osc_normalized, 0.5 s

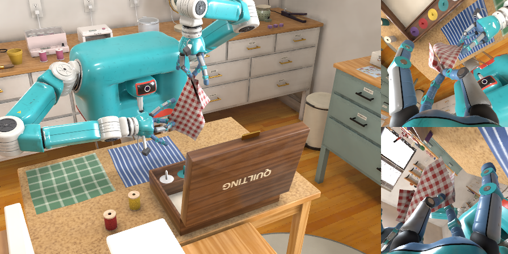R 363 -10 140, 4 99 -16, -100 5 8, 0, tips 0 -7 125, 84 0 118, 0 5 128, -85 0 117. L 397 54 313, 0 0 -100, 8 -100 0, 0, tips 0 4 120, 75 0 122, 0 -9 120, -75 0 122. Base. Camera 1396 -550 794, -74 45 -50, 51 86 0

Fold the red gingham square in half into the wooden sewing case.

[0.018, -0.078, 0.069, -0.289, 0.028, -0.013, 1.00, 0.000, 0.000, 0.000, -0.030, 0.000, 0.016, 0.000, 0.000, 0.000, 0.041, 0.000, 0.020, 0.019, 0.073, -0.034, 0.007, 0.000, 0.256, 1.00, 0.000, 0.000, 0.000, 0.000, 0.000, 0.000, 0.000, 0.000, 0.000, 0.000, 0.000, 0.000, 0.000, 0.000, 0.000]
